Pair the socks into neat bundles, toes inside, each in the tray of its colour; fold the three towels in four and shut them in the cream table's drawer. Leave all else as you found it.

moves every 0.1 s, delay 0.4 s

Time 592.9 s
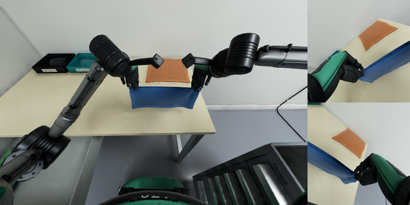C551 R542577336500600505500495600001t514535624i522552626m503550625r488547622l472549609e618520268 L481578336500600506500506400001t516465625i522447626m503450627r488453622l472451610e422583277 E500544

hold
hold
hold
hold
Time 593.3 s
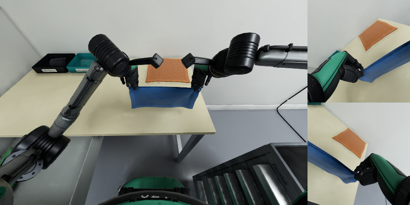C551 R542577336499600505500495600001t514535624i522552626m503550625r488547622l472549609e618520268 L481578336500600505500505400001t516465625i522447626m503450627r488453622l472451610e422583277 E500544

hold
hold
L499499499
hold
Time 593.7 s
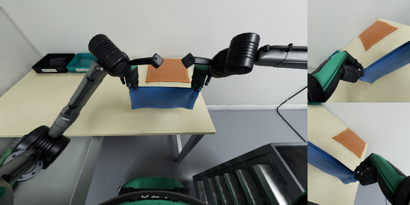C551 R542577336499600505500495600001t514535624i522552626m503550625r488547622l472549609e618520268 L481578336500600505500505400001t516465625i522447626m503450627r488453622l472451610e422583277 E500544

hold
hold
hold
hold
